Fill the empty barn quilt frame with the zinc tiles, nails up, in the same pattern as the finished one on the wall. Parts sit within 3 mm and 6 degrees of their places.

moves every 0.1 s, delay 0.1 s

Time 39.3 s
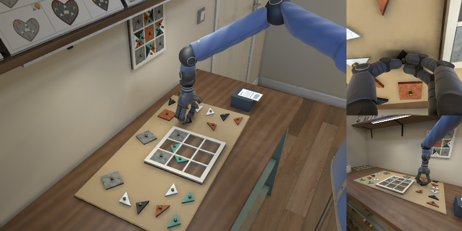C535 R518741583500600501437500422004t500484657i515512659m485508659e615604592

Rt500508497i500494498m500497497
R501496499m500497498
R501492499t500507497i500493498m500497499
R501487499t500507497i500492497
R500482496i500491496m500498500
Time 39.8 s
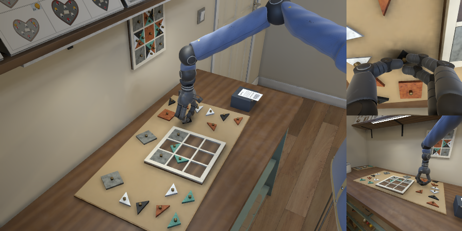C535 R518739583500600501437500422001t500486658i515513660m485505657e615604592

R497478485i500490496e494491497
R494478473500501499500e487489494
R491484459500501498500
R489491451501500498500t500508496i500489495m500499500
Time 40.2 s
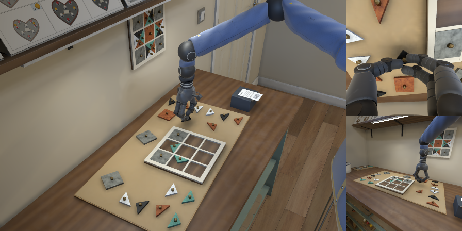C535 R516731576500600501437501423000t500486658i515513661m485504657e615599592

R488496446501500498500e470500487
R488498445500500498500e468499485
R487498444500500498500e466500483
R488498443e465501481
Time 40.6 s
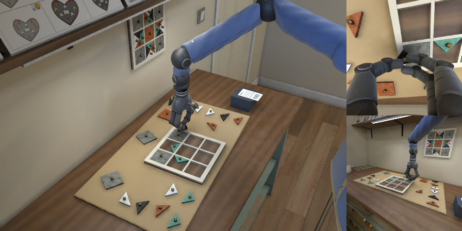C535 R511730553503600502437503423000t500487659i515513661m485503657e603598586

R488498443500500498500
R488499443
R488499444500500499500
R488498445500500499500e465502475
